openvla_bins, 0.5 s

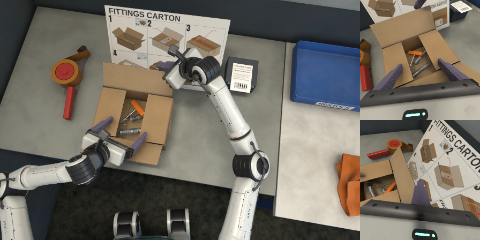R -65 -185 909, -53 -21 83, 62 -76 21, 0. L -184 29 903, 28 -38 88, 91 40 -11, 122. Base. Camera 995, 0 -27 -96

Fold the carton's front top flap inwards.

118 178 105 128 128 128 0 128 128 128 128 128 128 242 128 128 128
